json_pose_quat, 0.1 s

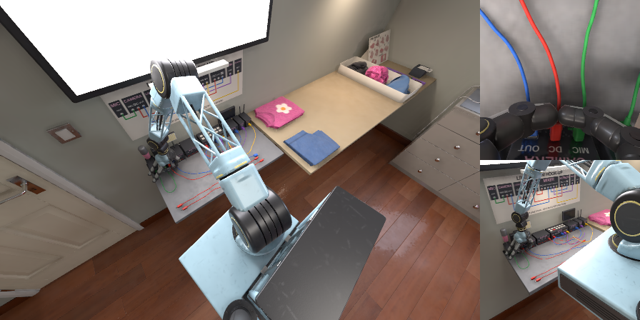R 752 14 32, 5 5 -100, 11 99 6, 0, tips 0 -14 158, 30 121 160, 0 8 160, -30 123 159. Base. Camera -9 151 994, 41 -42 -81, -72 -69 0
{"arm": {"position": [0.752, 0.014, 0.032], "rotation": [0.023, 0.057, 0.998, 0.027], "gripper": 0.000, "thumb": [0.000, -0.014, 0.158], "index": [0.030, 0.121, 0.160], "middle": [0.000, 0.008, 0.160], "ring": [-0.030, 0.123, 0.159]}, "base": [0.000, 0.000, 0.000]}

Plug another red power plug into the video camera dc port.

{"arm": {"thumb": [0.000, -0.014, 0.157], "index": [0.030, 0.123, 0.159], "middle": [0.000, 0.009, 0.159], "ring": [-0.030, 0.125, 0.156]}}
